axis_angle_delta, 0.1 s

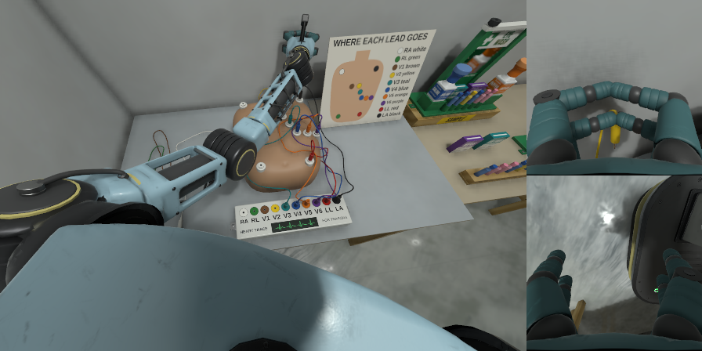R -51 -291 428, -5 0 -100, -5 100 0, 112, tips 19 -66 131, 19 66 131, -19 66 131, -19 -66 131. L 810 135 1033, 97 19 -11, 19 -98 -1, 0, tips 19 2 108, 19 -7 111, -19 -4 106, -19 9 105. Base. Head 20 62. Camera 112 21 1358, 44 16 -88, 33 -94 0

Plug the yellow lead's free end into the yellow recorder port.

right thumb: 0.0 0.0 0.0; index: 0.0 0.0 0.0; middle: 0.0 0.0 0.0; ring: 0.0 0.0 0.0
left position: 0.2 -0.3 0.7; rotation: 0.71 0.16 -0.69 0.1; gripper: 0.0; thumb: 0.0 -1.5 -1.4; index: 0.0 2.3 -2.5; middle: 0.0 1.5 -1.6; ring: 0.0 -1.4 -1.3
base: 0.0 0.0 0.0
head: -0.1 0.0
